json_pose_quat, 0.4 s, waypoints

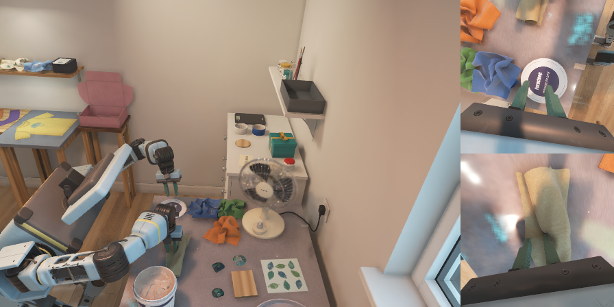R 563 14 15, 10 0 -100, 100 0 10, 24. L 521 272 117, 17 -13 -98, -99 1 -17, 32. Base. Camera 786 -988 1129, 0 86 -52, 100 3 6
{"right": {"position": [0.563, 0.014, 0.015], "rotation": [0.034, 0.705, 0.707, 0.033], "gripper": 0.024}, "left": {"position": [0.521, 0.272, 0.117], "rotation": [0.013, -0.697, 0.709, -0.108], "gripper": 0.032}, "base": [0.000, 0.000, 0.000]}

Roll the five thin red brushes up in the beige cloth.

{"right": {"position": [0.562, 0.014, 0.015], "rotation": [0.033, 0.705, 0.708, 0.030], "gripper": 0.026}}
